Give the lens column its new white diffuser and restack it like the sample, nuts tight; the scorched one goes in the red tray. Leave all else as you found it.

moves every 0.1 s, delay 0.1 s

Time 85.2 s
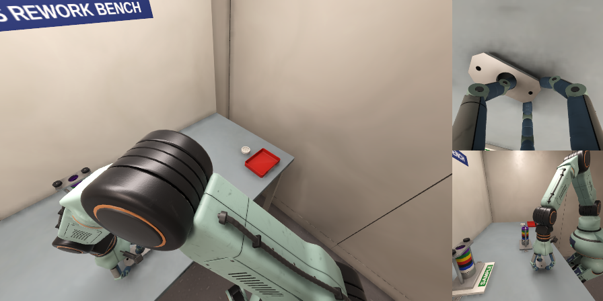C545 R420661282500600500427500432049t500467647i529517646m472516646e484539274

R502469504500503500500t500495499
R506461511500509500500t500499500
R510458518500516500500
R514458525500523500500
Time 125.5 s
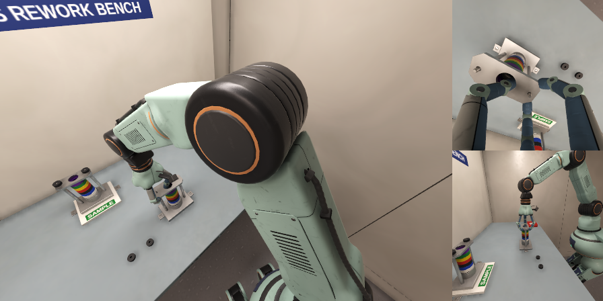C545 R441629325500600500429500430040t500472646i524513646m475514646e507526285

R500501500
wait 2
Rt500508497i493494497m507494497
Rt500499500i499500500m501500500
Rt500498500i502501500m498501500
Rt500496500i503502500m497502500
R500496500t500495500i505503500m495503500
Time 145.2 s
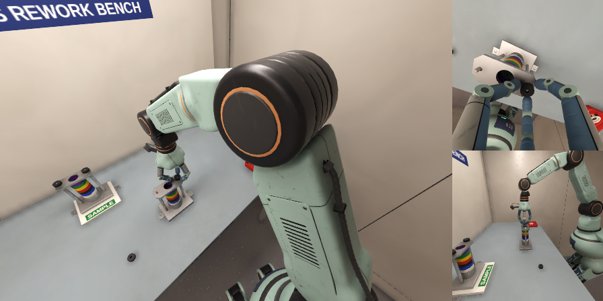C545 R456626340500600500563500578030t500477646i520511647m480511647e514524288

R500500500500440500500
R500500500500440500500
R500500500500439499500
R500501500500441499500
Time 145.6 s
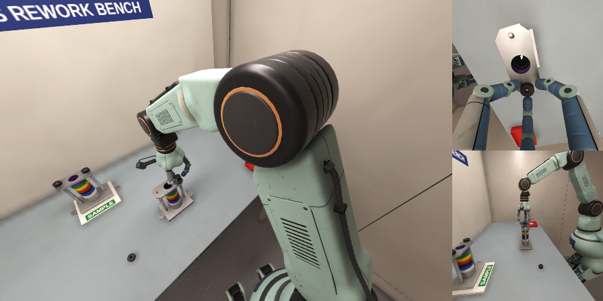C545 R456626340500600500489500599030t500477646i520511647m480512647e514524288

R500501500500441500500
R500500500500441500500
R500499500501441500500
R500500500501440500500
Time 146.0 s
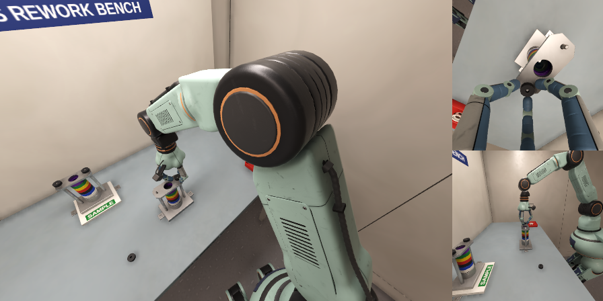C545 R456626340500600500415500553030t500477646i520511647m480512647e514524289

R500500500500440499500
R500500500500441499500
R500500500501441500500
R500500500501440500500
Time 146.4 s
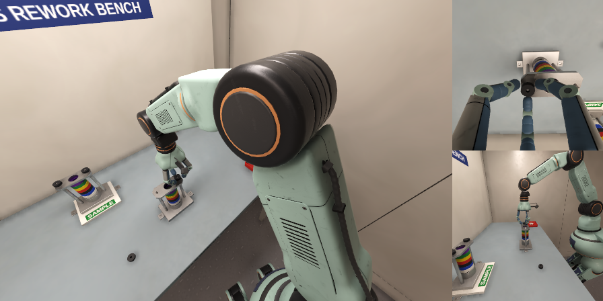C545 R456626340500600500406500467030t500477646i520511647m480512647e514524289

R500500500500441499500
R500500500500440499500
R500500500500440500500
R500500500501440500500
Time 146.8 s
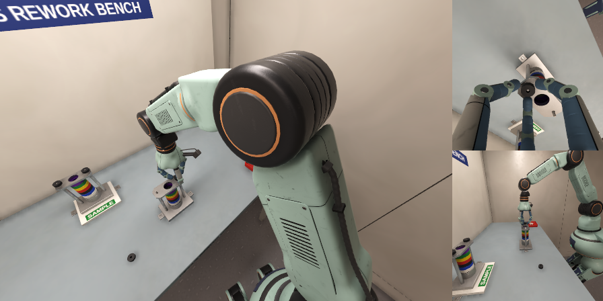C545 R456626340500600500478500402030t500477646i520511647m480512647e514524288

R500500500501441500500
R500500500500444500500
R500500500500465500500
R500500500500488500500
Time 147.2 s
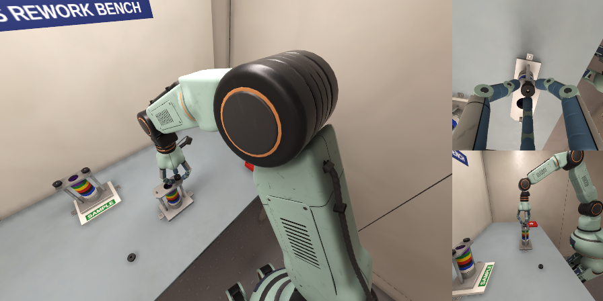C545 R456626340500600500551500414030t500477646i520511647m480512647e514524289

hold
R500500500500500500500
Rt500504500i494497499m504497500
hold
R500500500500501500500t500504501m504497500
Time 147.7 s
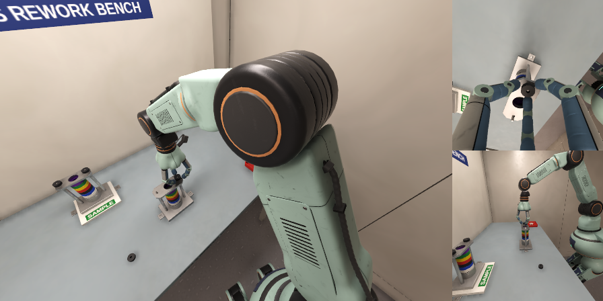C545 R456626340500600500560500420028t500478646i519511647m481511647e514524288

R500500500500502500500t500504500i500500499m505498500
R500500500500506500500t500505500m501500500
R500500500500526500500t500503498i495497498m505497497
R500500500500548500500t500507496i488493495m511493494
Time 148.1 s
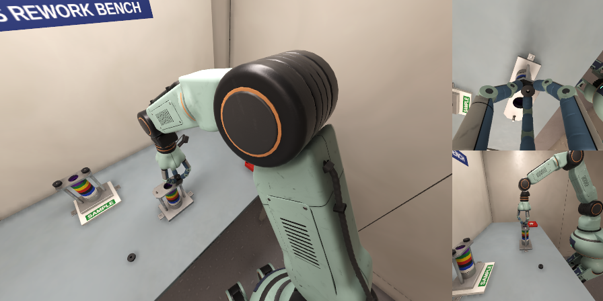C545 R456626340500600500553500415022t500483647i517510646m484510647e514524288

R501500499500558500500t500509495i485492493m513491492
R500500500500559500500t500510495i485492492m514491492
R500500500499559500500t500512494i484492492m515491491
R500500500499560501500i483492491m516490491
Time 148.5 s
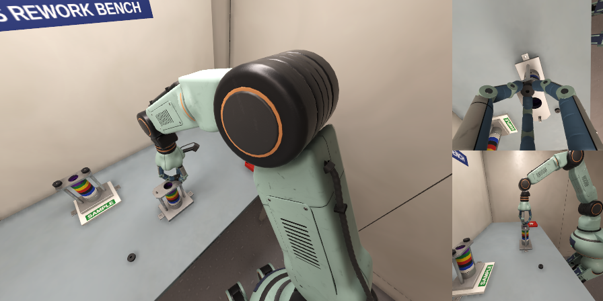C545 R456626340500600500471500404019t500483646i516508646m485509646e514524288

R500500500500560501500t500512494m515490491
R500499500500560500500
R500499500500560500500
R500500500500560500500
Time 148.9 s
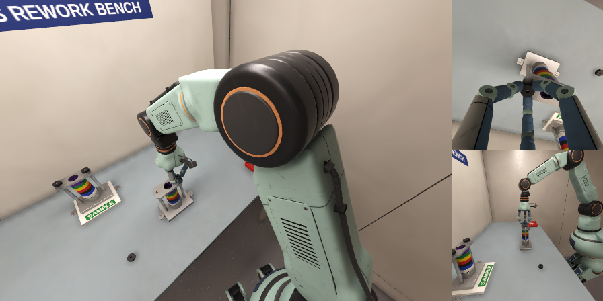C545 R456626340500600500407500463019t500483646i515508646m485509646e514524288

R500500500500559501500
R500499500499559501500
R500499500499560501500
R500500500500559500500
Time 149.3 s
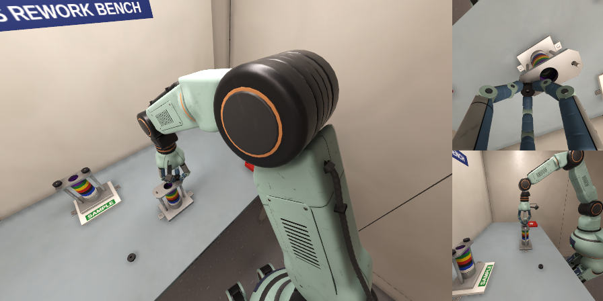C545 R456626339500600500413500550019t500483646i515508646m485509646e514524288

R500500500500559500500
R500500501500559501500
R500499501500560501500
R500499500499560500500
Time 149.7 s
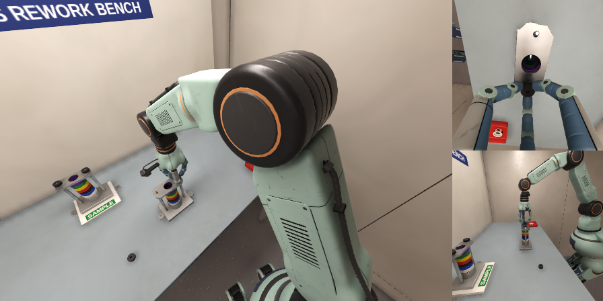C545 R456626340500600500473500596019t500483646i515508646m485509646e514524288

R500500500499560500500
R500500500500560501500
R500499500500560501500
R500499500500560500500
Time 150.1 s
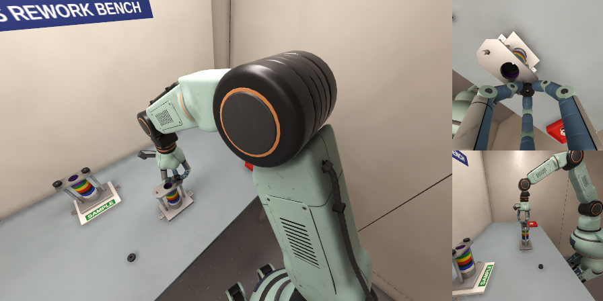C545 R456626340500600500559500581019t500483646i515508646m485508646e514524288

R500500500500560500500
R500500500500560500500
R500499500500559501500
R500499500500556501500
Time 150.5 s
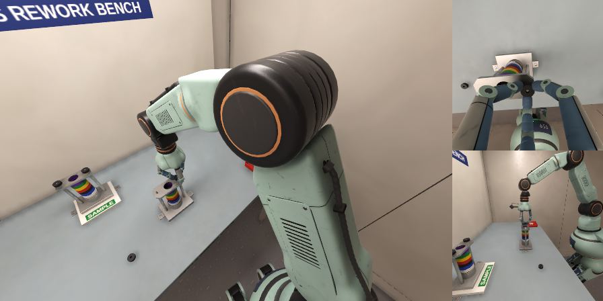C545 R456626340500600500600500505019t500483646i515508646m485508646e514524288

R500500500500535500500
R500500500500512500500i483493491
hold
hold
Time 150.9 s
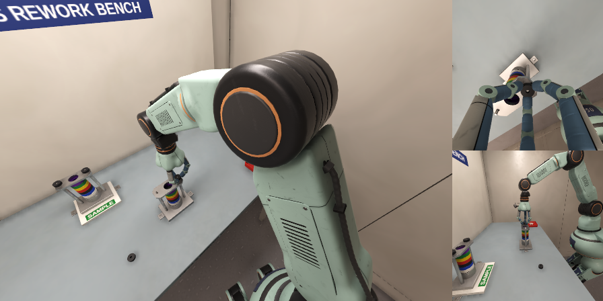C545 R456626340500600500588500453019t500483646i515509646m485508646e514524288

R500499500500499500500t500506497i492496496m508495496
R500499500500494500500t500501500i500499500m501500500
R500499500500474500500t500498500i502501500m498501500
R500499500500452499500t500496500i503502500m497502500
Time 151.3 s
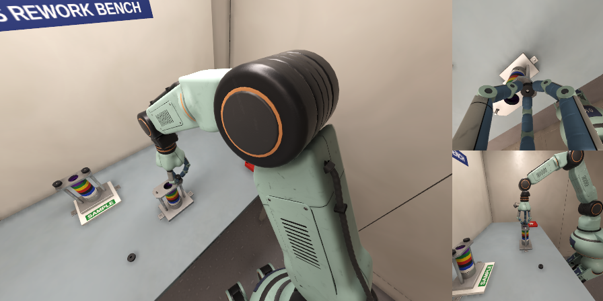C545 R456626340500600500590500456020t500482646i515509646m484509646e514524288

R500500500500442499500
R500500500500440500500
R500500500500441500500i502500500m499501500
R500500500500441500500t500499500i502500500
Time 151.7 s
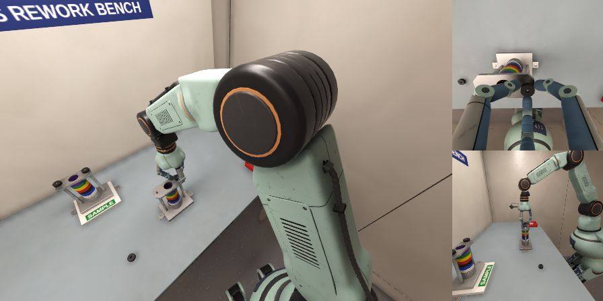C545 R456626340500600500594500534027t500478646i518511646m481510647e514524288

R500500500500441500500m499501500
R500500500501440499500i501501500
R500500500501440499500
R500500500500441500500
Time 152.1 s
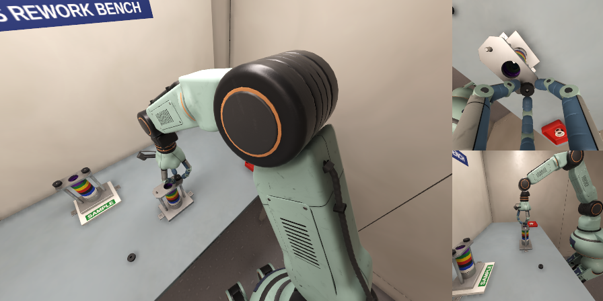C545 R456626340500600500533500595029t500477646i520511646m480511647e514524288

R501500500500440500500
R500500500500441500500
R500500500500440499500
R500500500501441499500
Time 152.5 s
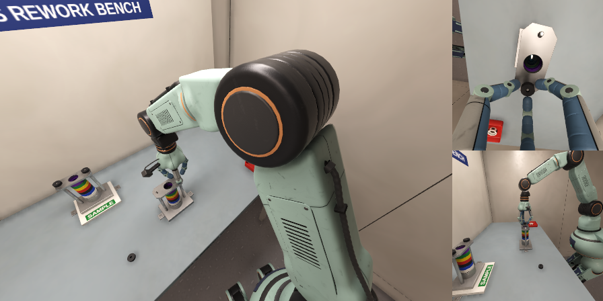C545 R456626340500600500446500584030t500477646i520512646m480511647e514524288

R500500500501440500500
R500500500500441500500
R500500500500440499500
R500500500500440499500
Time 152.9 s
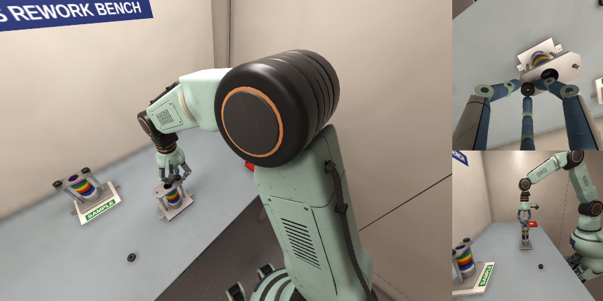C545 R456626340500600500401500512030t500477646i520512646m480511647e514524288

R500500500500440500500
R500500500501441500500
R500500500501441500500
R500500500500441499500
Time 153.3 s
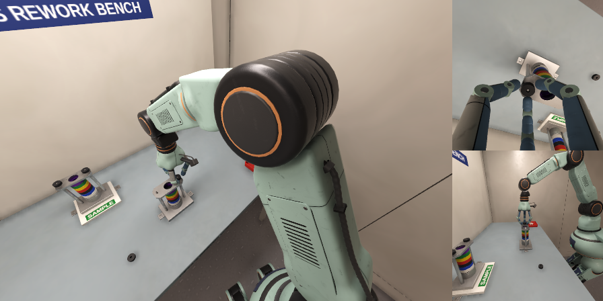C545 R456626340500600500430500429030t500477646i520512646m480511647e514524288

R500500500500441499500
R500500500501440500500
R500500500501440500500
R500500500500445500500
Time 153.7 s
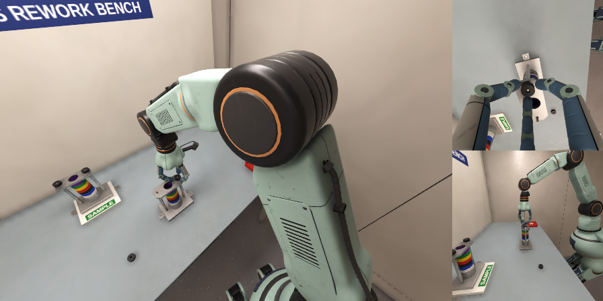C545 R456626340500600500522500402030t500477646i520512646m480511647e514524288

R500500500500464500500
R500500500
hold
hold
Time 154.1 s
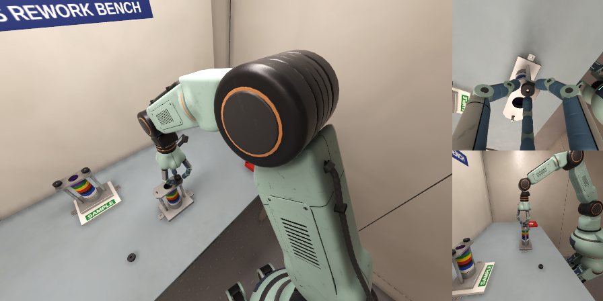C545 R456626340500600500560500420030t500477646i520512646m480511647e514524288

Rt500504500i496498500m504498500
R500500500500501500500
R500500500500502500500t500504500i496498500m504498500
R500500500500506500500t500504500i496498500m504498500
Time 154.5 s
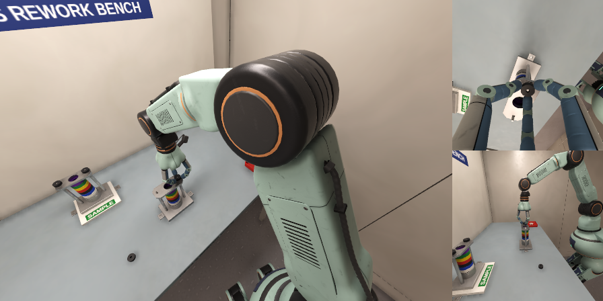C545 R456626340500600500559500419023t500481646i517510646m483510647e514524288

R500501500500526500500t500499500i496498500m501500500
R500501500500547500500t500502499i496498498m504497498
R500500500499557500500t500508496i490495494m510493494
R500500500499559500500t500513494i485493491m515489491
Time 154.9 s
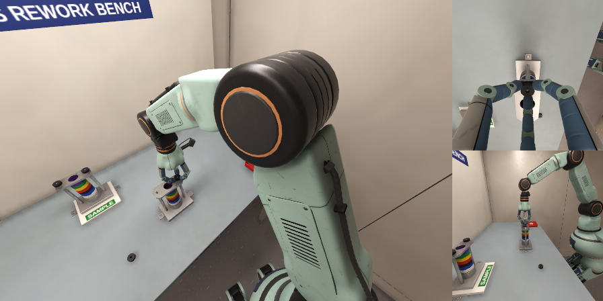C545 R456626340500600500503500400020t500482646i516508646m484510646e514524288

R500500500500559500500i485493492m515490491
R500500500500560500500m515490491
R500500500500560501500
R500500500500559501500
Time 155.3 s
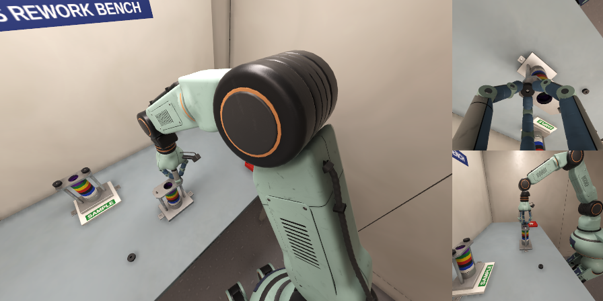C545 R456626340500600500432500427019t500483646i515508646m485509646e514524288

R500500500500560500500i485493492
R500500500499559500500
R500500500499559501500
R500499500500560501500
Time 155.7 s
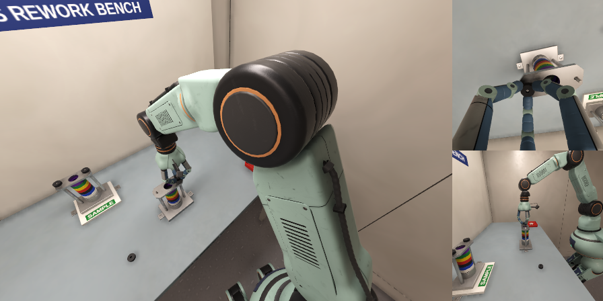C545 R456626339500600500402500519019t500483646i515508646m485509646e514524288

R500499500500559500500
R500500500499559500500
R500500500499560501500m514489492
R500500500500561501500
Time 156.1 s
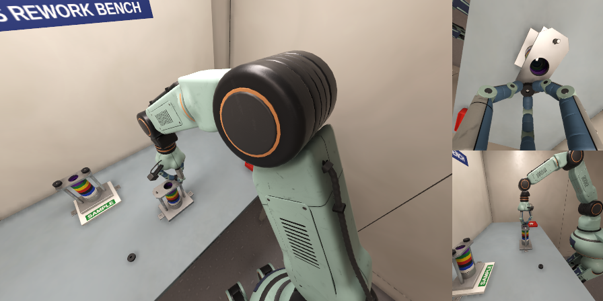C545 R456626339500600500452500588019t500483646i515508646m485509646e514524288

R500500500500560500500
R500499500500559500500
R500500500500559501500
R500500500500559501500
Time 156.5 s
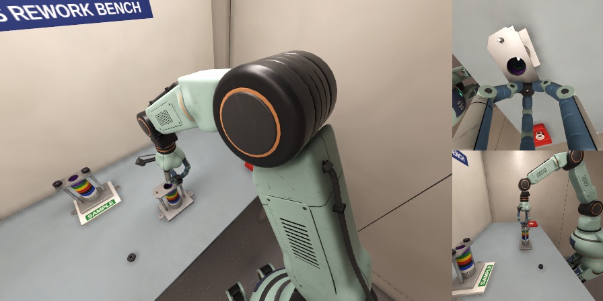C545 R456626340500600500539500592019t500483646i515509646m484509646e514524288

R500499500499561500500
R500500500499559500500
R500500500500559500500
R500499500500560500500
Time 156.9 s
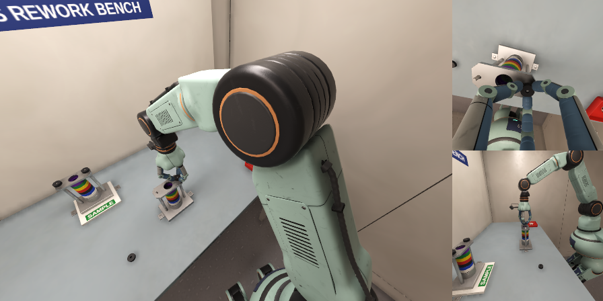C545 R456626340500600499593500537019t500483646i515509646m484508646e514524289

R500500500500559501500
R500500500500556501500
R500499499500535500500
hold
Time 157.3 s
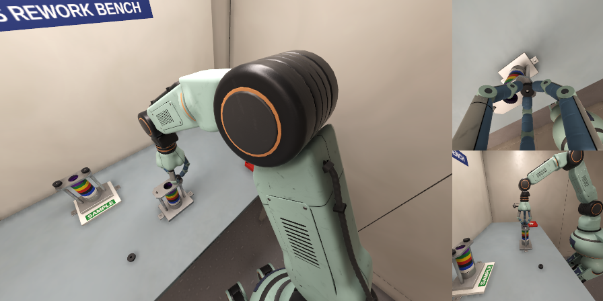C545 R456626340500600500589500454019t500482646i515509646m484508646e514524288

R500500500500502500500
hold
Rt500509496i489495495m511492494
R500499500500499500500t500503499i496498499m504497499
R500499500500494500500t500499500i501500500m499501500
